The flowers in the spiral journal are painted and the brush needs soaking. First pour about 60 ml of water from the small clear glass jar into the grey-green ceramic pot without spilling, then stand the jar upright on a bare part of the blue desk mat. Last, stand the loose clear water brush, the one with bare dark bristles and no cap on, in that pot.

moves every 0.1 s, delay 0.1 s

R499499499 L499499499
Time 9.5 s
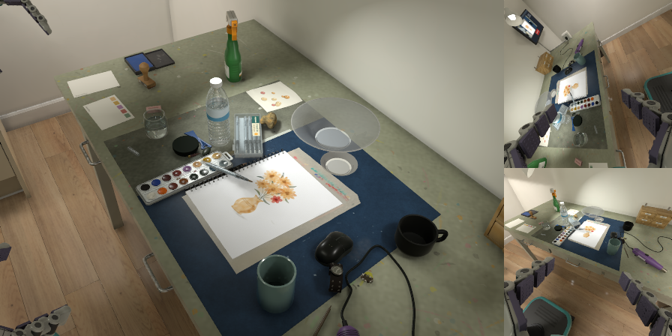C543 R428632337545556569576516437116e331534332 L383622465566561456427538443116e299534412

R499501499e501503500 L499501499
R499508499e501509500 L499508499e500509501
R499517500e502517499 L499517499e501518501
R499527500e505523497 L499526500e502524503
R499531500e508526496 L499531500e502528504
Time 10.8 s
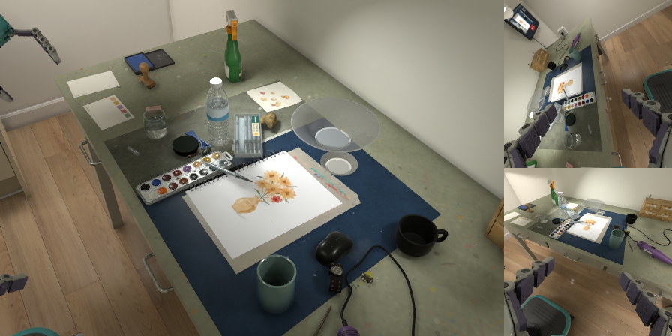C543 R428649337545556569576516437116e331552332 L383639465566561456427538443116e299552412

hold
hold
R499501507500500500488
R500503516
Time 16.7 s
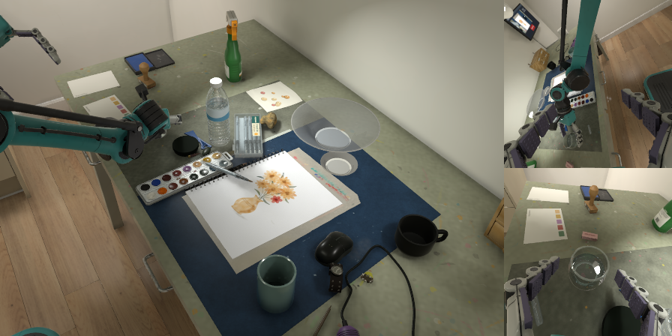C543 R431706516485564575598500519104e389612395 L383639465566561456427538443116e299552411

R499500500
hold
hold
R500498499500500500460
R500498499500500500460
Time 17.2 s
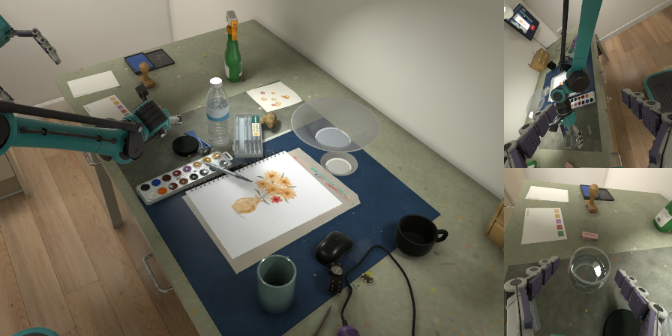C543 R430707517485564575598500519104e389613396 L383639465566561456427538443116e299552411

R500498499500500500460
R500498499500500500460
R499498499500500500460
R500498499500500499490
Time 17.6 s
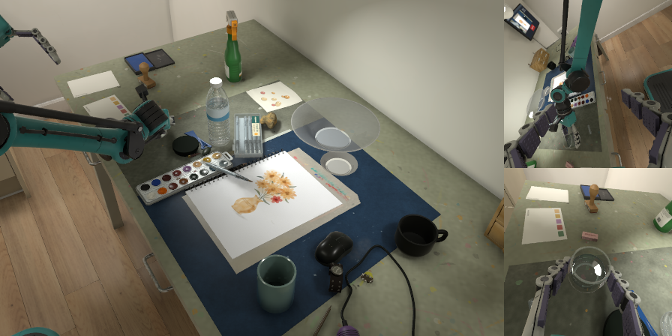C543 R430707517485564575598501519066e389613395 L383639465566561456427538443116e299552411

R500498499500500499490
R500498499500500500490
R500494499
R500487499
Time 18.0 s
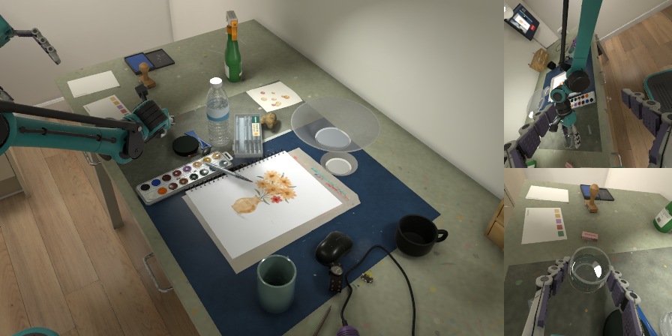C543 R430707517485565575598500519066e389613396 L383639465566561456427538443116e299552411

R501475496
R504462491
R510455481
R517454470501501500500
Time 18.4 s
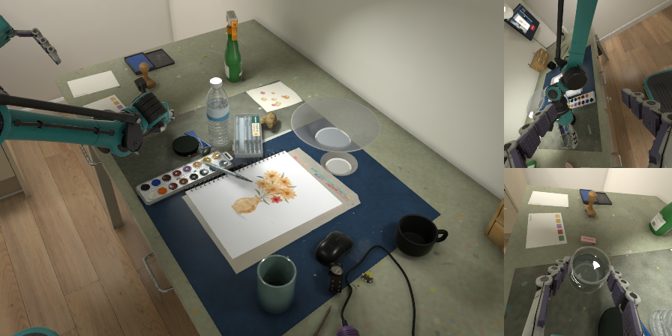C543 R431700515486565575598500519066e389609394 L383639465566561456427538443116e299552411

R523460458500502500500
R529468449500503500500
R531475442
R533480439499503500500
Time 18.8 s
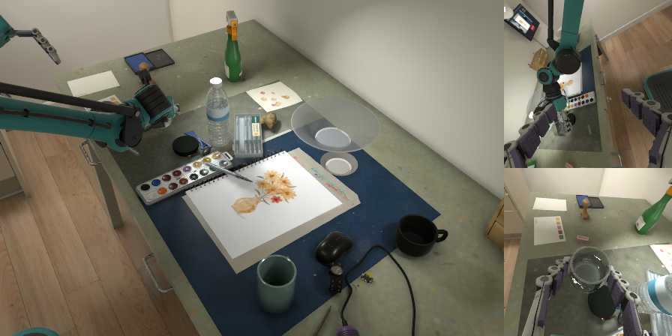C543 R438688503487565575599500517066e389596386 L383639465566561456427538443116e299552411

R535482437
R535484436498503500500
R536485436
R535486435498503500500
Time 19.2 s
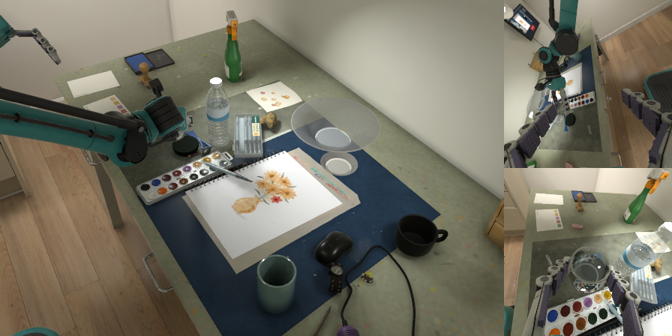C543 R449683483490566575599500514066e392588376 L383639465566561456427538443116e299552411

R536487435
R536487435499503500500
R536488435499503500500
R536488435498503499500
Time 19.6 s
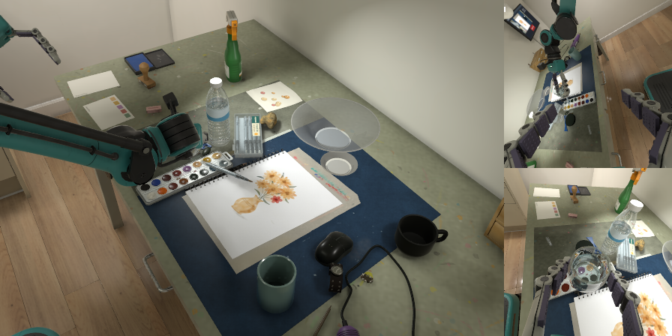C543 R461679463492567574599500511066e395582366 L383639465566561456427538443116e299552411

R536488434498503499500
R536488434498503500500
R536489434498503500500
R536490435497503500500
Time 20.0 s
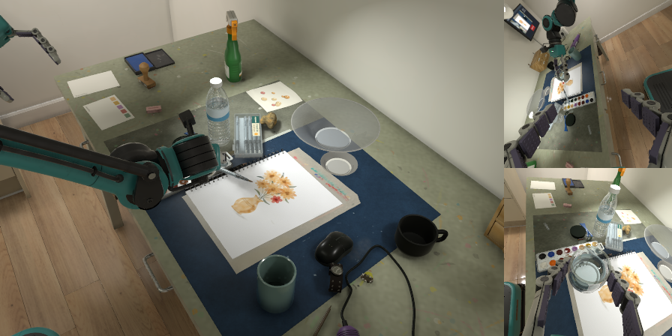C543 R472676442495568573600500507066e398579357 L383639465566561456427538443116e299552411

R536490435496503500500
R536491435495503500500
R536492434495503500500
R535493434494502499500
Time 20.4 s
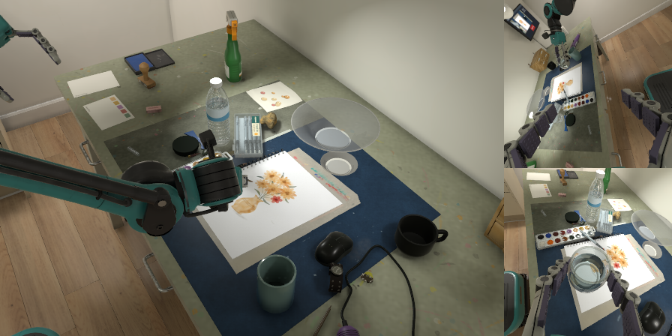C543 R484674422497571570600500504066e400577348 L383639465566561456427538443116e299552411

R535494434493502499500
R535495434491503499500
R536497434489503500500
R536499434487503500500
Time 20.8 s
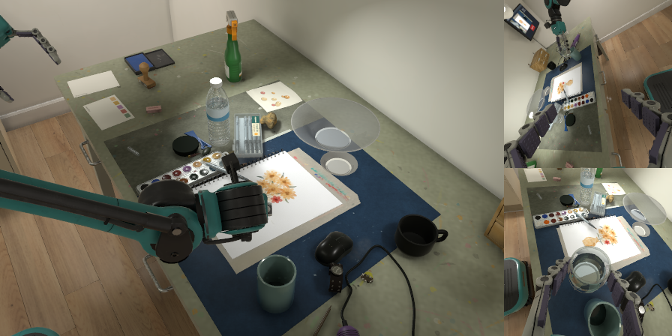C543 R495672401499576565600500502066e403578340 L383639465566561456427538443116e299552411

R534502437485503500500
R531504442482503500500
R525506452483503500500
R518505465485502500500
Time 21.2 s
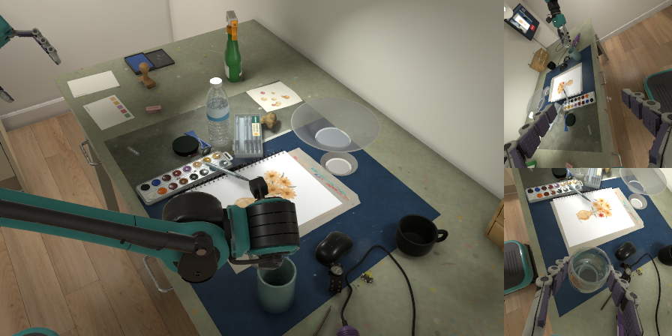C543 R506674381500586551600501499066e407581335 L383639465566561456427538443116e299552411

R511504478489501499500
R505501489
hold
hold
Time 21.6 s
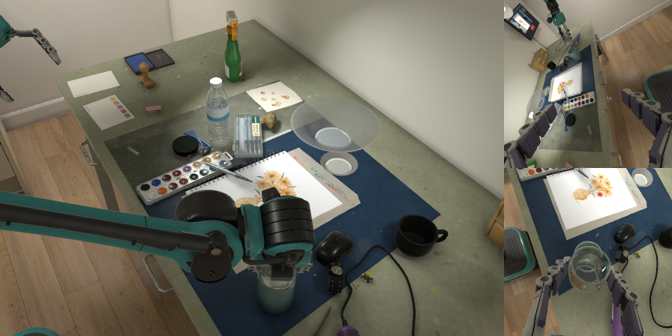C543 R510675374501591541600500497066e410584335 L383639465566561456427538443116e299552411

hold
hold
hold
hold
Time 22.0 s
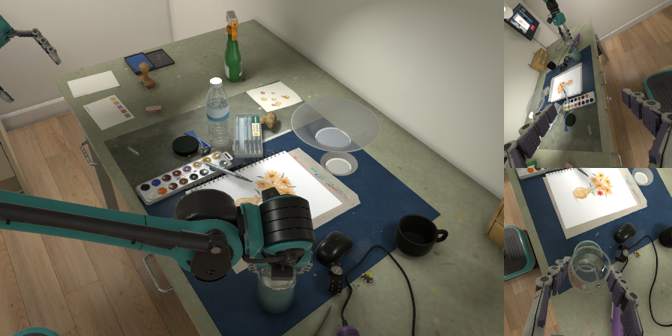C543 R510675374501591541600500497066e410584335 L383639465566561456427538443116e299552411

R498498501
hold
hold
hold
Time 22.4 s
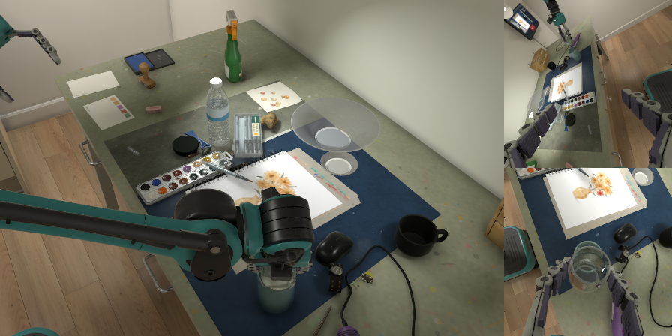C543 R510676374501591541600500497066e409584335 L383639465566561456427538443116e299552411

hold
hold
hold
hold
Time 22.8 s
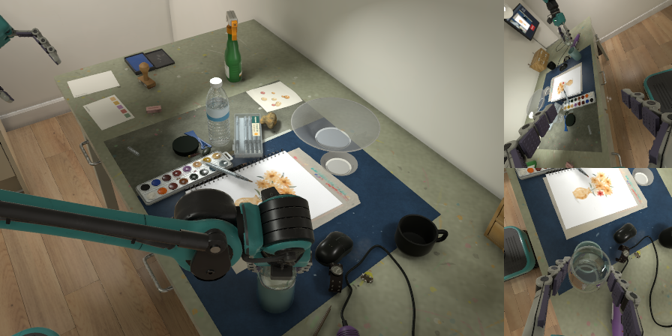C543 R510676374501591541600500497066e409584335 L383639465566561456427538443116e299552411

hold
hold
R499499500497500500500
R499500500494500500500
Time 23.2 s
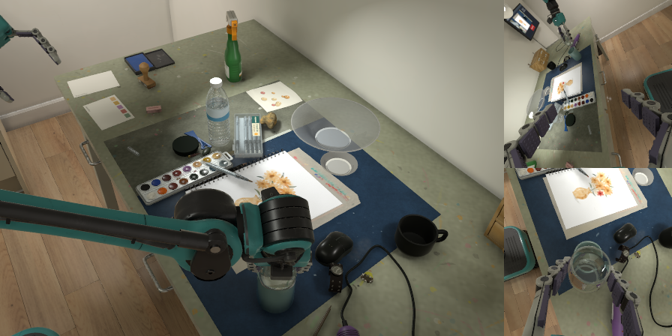C543 R510676374501591541600500497066e409584335 L383639465566561456427538443116e299552411

R499503500489500500500
R499505500485500500500
R499506500484500500500
R499506500484500500500
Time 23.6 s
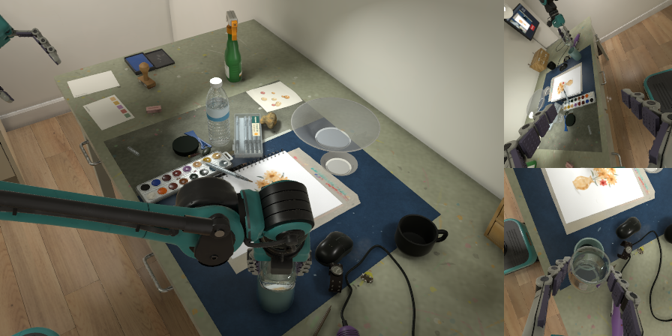C543 R510677374501596530600500497066e410584337 L383639465566561456427538443116e299552411

R499505500485500500500
R499503500486500500500
R499502500488500500500
R499501500489500500500
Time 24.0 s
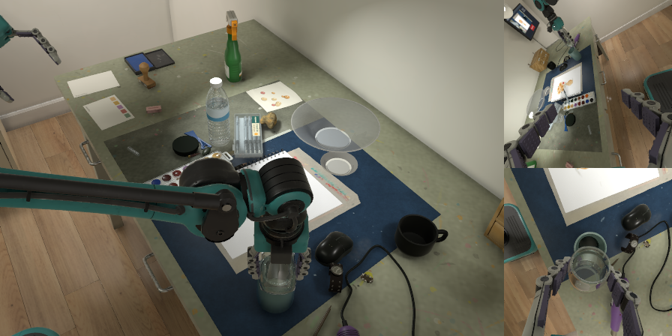C543 R510680374501599514600500497066e410586342 L383639465566561456427538443116e299552411

R499500499490500500500
R499499500490500500500
R499499500490500500500
R499499500490500500500
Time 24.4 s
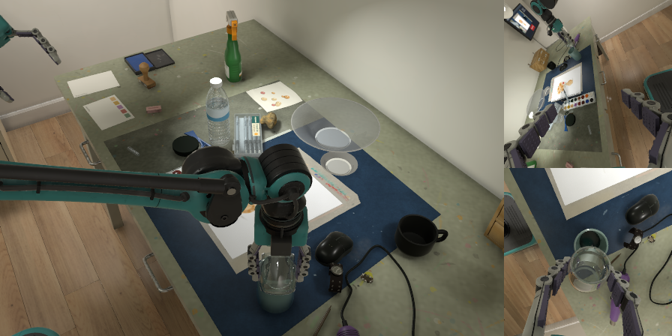C543 R510681374500600502600500497066e411588345 L383639465566561456427538443116e299552411

R499499500490500500500
R499499500489500500500
R499499500489500500500
R499499501489500500500
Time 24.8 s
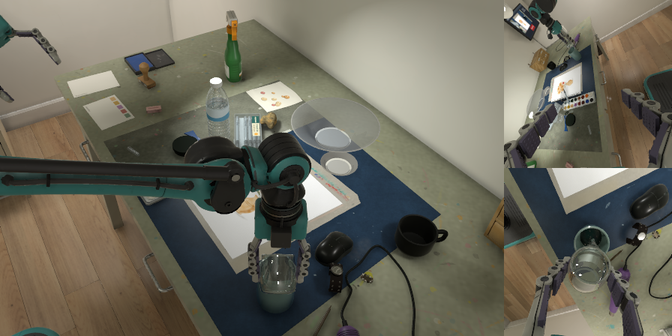C543 R510681374500600491600500498066e412590348 L383639465566561456427538443116e299552411

R499499501489500501500
R499499501489500500500
R499499501489500500500
R499499501488500500500
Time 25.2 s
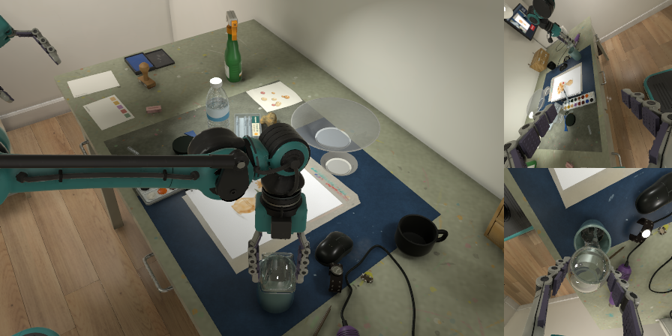C543 R510682375499598479600500498066e413594352 L383639465566561456427538443116e299552411

R499499501488500500500
R499499502488500501500
R499498502489500500500
R499498502490500500500
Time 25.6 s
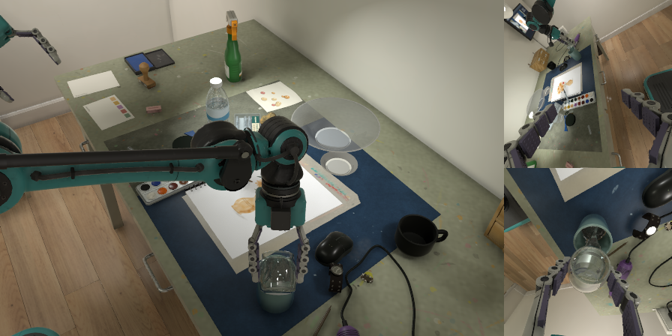C543 R510682375499594467600500497066e414599356 L383639465566561456427538443116e299552411

R499498501493500500500
hold
hold
hold
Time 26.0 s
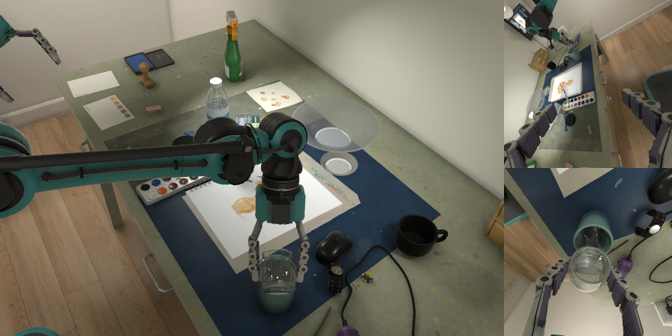C543 R510682375499591460600500497066e415603358 L383639465566561456427538443116e299552411

hold
hold
hold
R499498499
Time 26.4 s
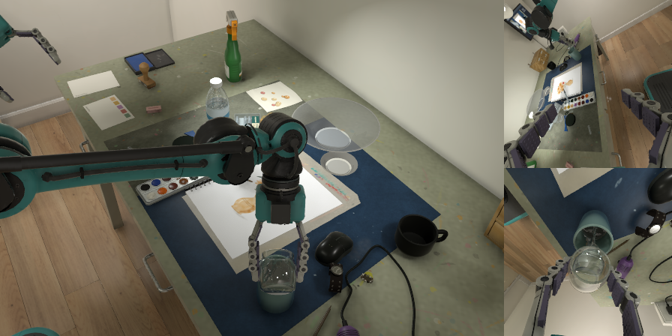C543 R510682375499591459600500497066e415603359 L383639465566561456427538443116e299552411

hold
hold
hold
hold
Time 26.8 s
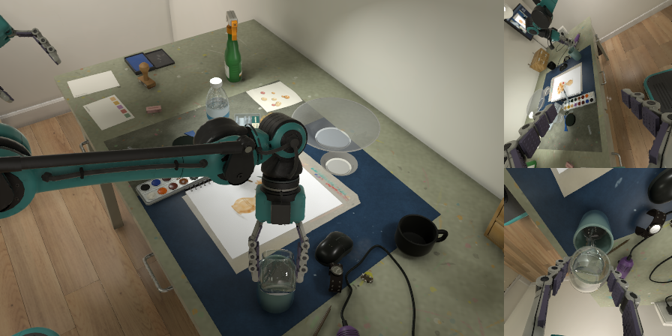C543 R510682375499591459600500497066e415603359 L383639465566561456427538443116e299552411

R499497499503500500500
R499497498506500500500
R499496497511500499500
R499495496516500499500
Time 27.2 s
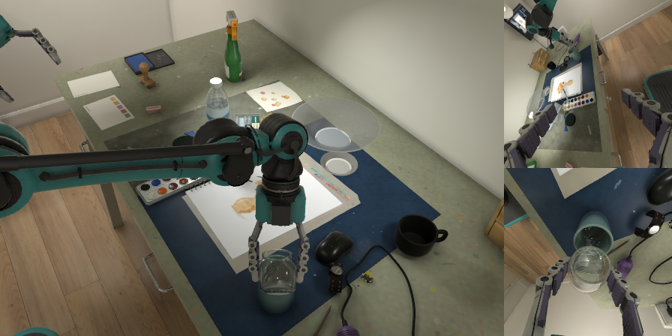C543 R510682375499593463600500498066e415602358 L383639465566561456427538443116e299552411

R499494497520500499500
R499493497523500500500
R499492497525500500500
R499490497525500499500
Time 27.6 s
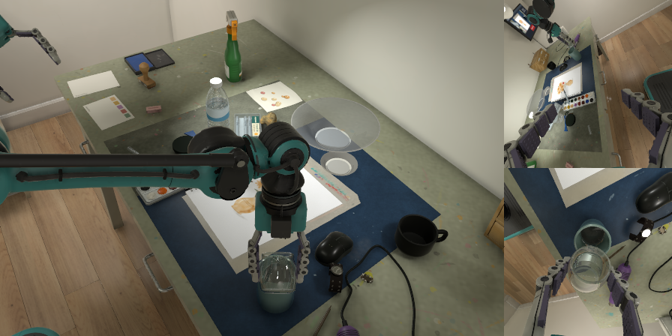C543 R510681374499599483600500498066e413594352 L383639465566561456427538443116e299552411

R497488497526500499500
R494487499526500499500
R489487503526501499500
R483488509526500499500
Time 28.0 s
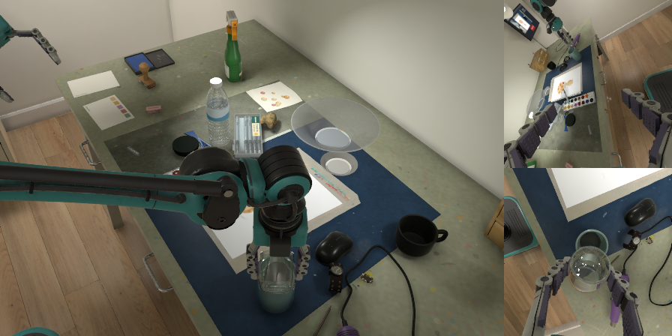C543 R509678374500599511600500498066e410587343 L383639465566561456427538443116e299552411

R478488514525500500500
R475489517525500500500
R471492519525500500500
R468498520526500500500
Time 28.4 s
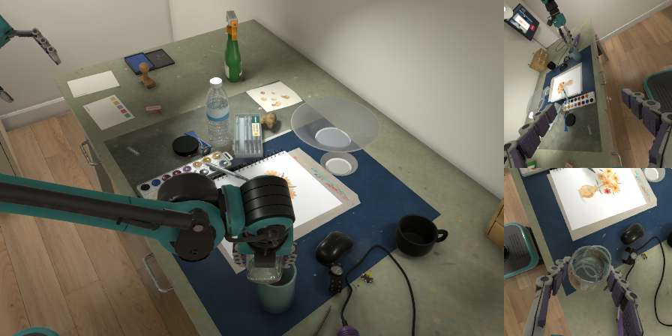C543 R503675378501593538600500497066e405580338 L383639465566561456427538443116e299552411

R463507523526500499500
R458516526525500500500
R454527528523499500500
R452536529521499500500
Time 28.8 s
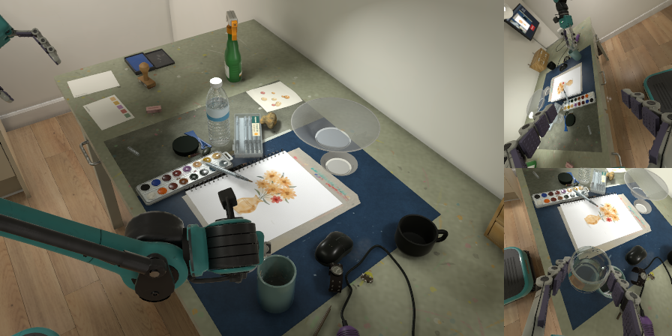C543 R492679386503579562600499497066e402576334 L383639465566561456427538443116e299552411

R456543526517499500500
R461546523513499500500
R471545516
R481542510
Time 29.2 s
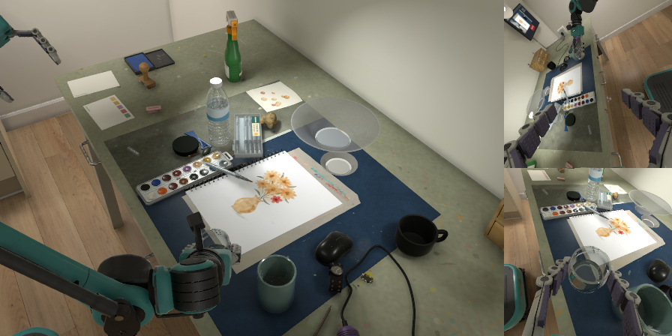C543 R479692394503566575600499497066e406580335 L383639465566561456427538443116e299552411

R490535505501500501500
R495529502
R497521500
R498515499
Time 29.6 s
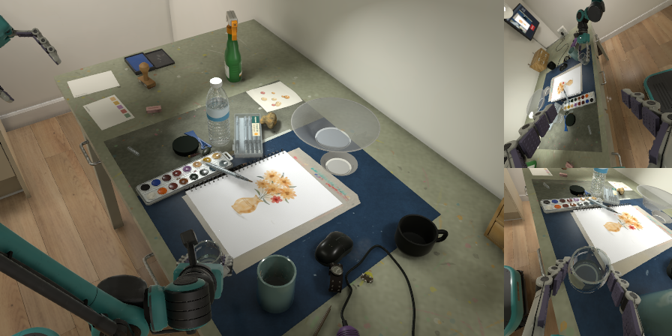C543 R475704396502564577600500497066e413588337 L383639465566561456427538443116e299552411

R499508499
hold
hold
hold
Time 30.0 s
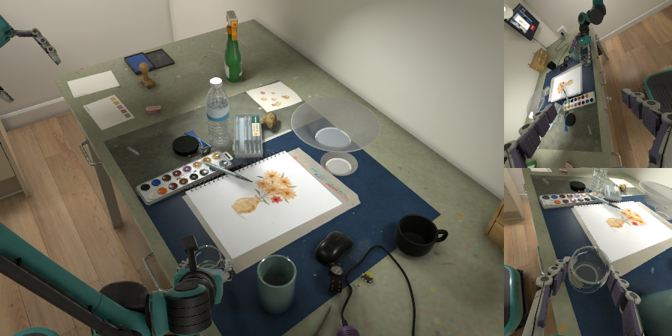C543 R475707396502564577600500497066e415591337 L383639465566561456427538443116e299552411

R499499500500500500526 L499499500500500500460
L499499500500500500460
L499499500500500500460
L499498500500500500460
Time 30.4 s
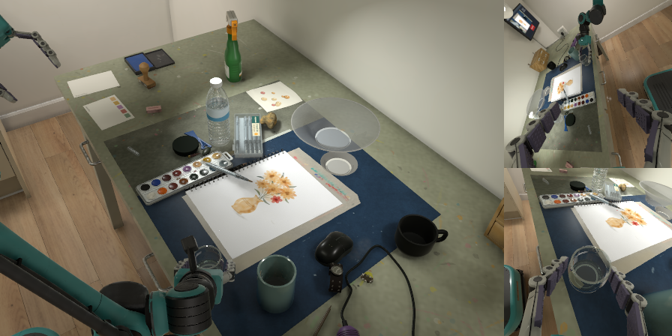C543 R475707396502564577600500497088e415591337 L383639465566561456427538443096e299552411

L499498499500500500471
hold
hold
hold
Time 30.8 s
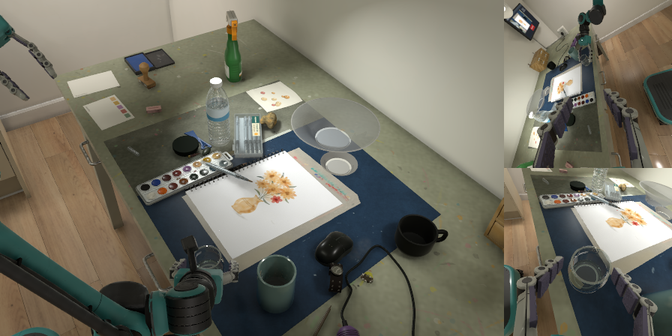C543 R475707396502564577600500497092e415591337 L383639465566561456427538443054e299552411

hold
hold
R499496497 L503501501
R499492492 L509505502499499501500
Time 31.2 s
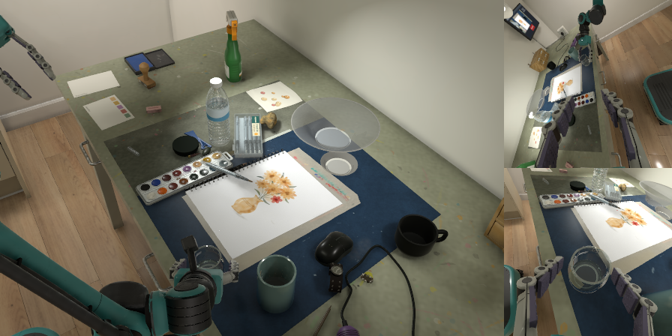C543 R475707396502564577600500497092e415591337 L383639465566561456427538443055e299552411

R499485485 L520512504498498502500
R499479478 L532520506496496503500
R498472471 L543528509495494504500
R498467464 L552534511494493504500
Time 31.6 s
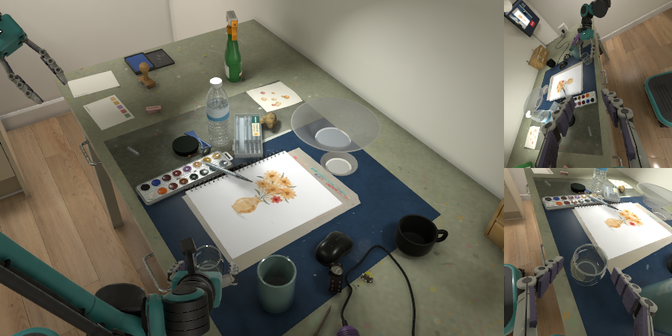C543 R475703391502564577600500497092e413589335 L390643466566561456428535441055e302552416

R497464457 L557537512494493505500
R496464450 L560539512494493505500
R495465445 L560539511494493506500
R494468441 L561540511494493506500
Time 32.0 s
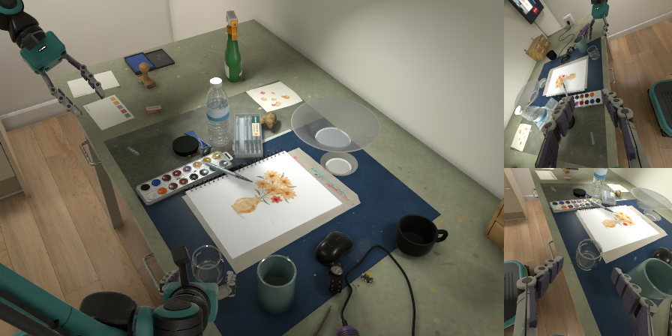C543 R474692377502564576600500497092e407581328 L408656470565562456430526433055e314558429

R492471442 L561540512494492505500
R492474445 L561540512494492505500
R492479454 L561540512494492505500
R494483464 L561539513494493505500
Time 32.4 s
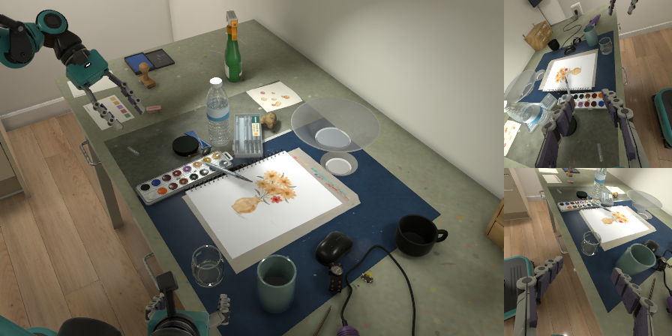C543 R472683359502564577600500497092e401574320 L428669474565563457434517426054e329568440

R496489476 L561539513494493505500
L561539514494492505500
L559538514494492505500
L555535515495493505500
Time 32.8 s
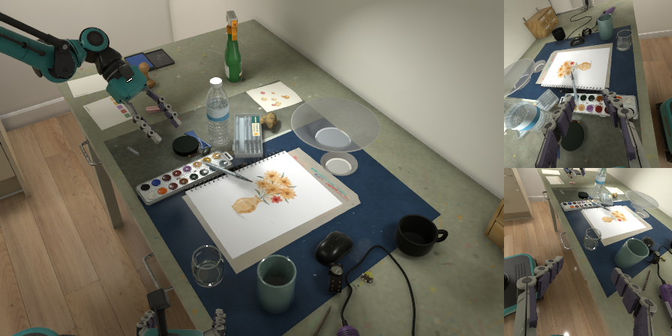C543 R471680351502564577600500497092e398572316 L448682478564563457439508421055e343582447

L547530513496494504500
L537522510497495503500
L524514507
L512506504
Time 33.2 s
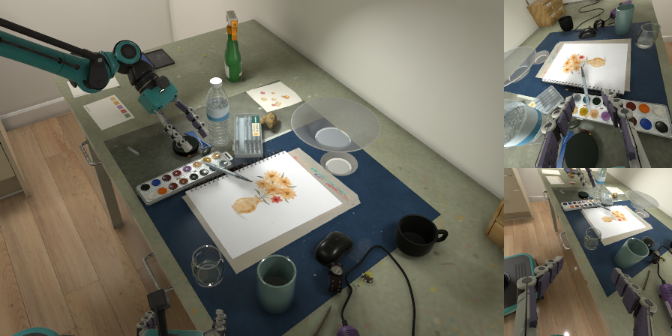C543 R471680351502564577600500497092e398572315 L463691481564565457444501417055e353596451

hold
L501499501500499500500
hold
hold
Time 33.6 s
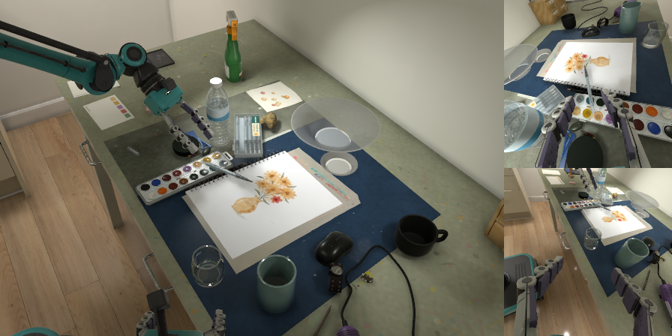C543 R471680351502564577600500497092e398572315 L465693482564565458445500416054e355600452

R499498500
hold
L498497500
L498496501
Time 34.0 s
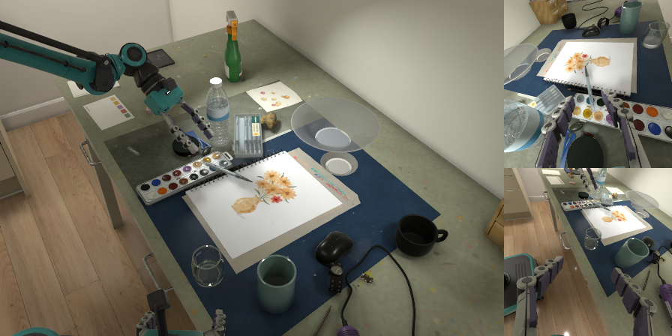C543 R471680351502564577600500497092e398572315 L465693482564565458445500416055e355600452

hold
L498497501
hold
hold
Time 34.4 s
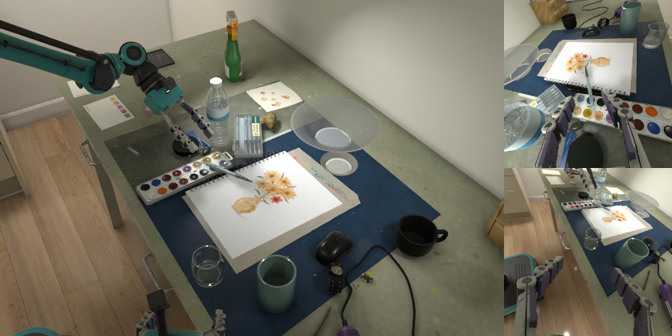C543 R471680351502564577600500497092e398572315 L465692482564565458445500416054e355599452

L502504498500500500480
L505509495
L510518491
L514524489
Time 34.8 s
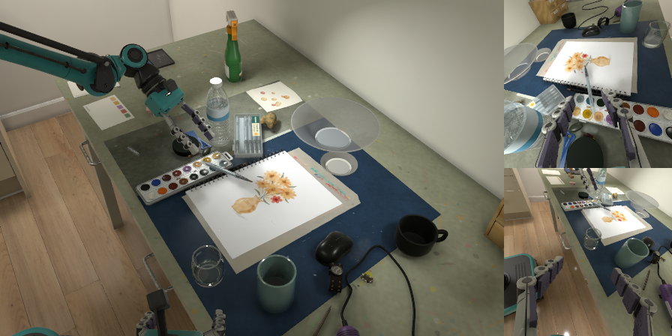C543 R471680351502564577600500497092e398572315 L466694482564565458445500416048e356600452

L514526489500499500500
L512525491
L508522493
R498497500 L505518495
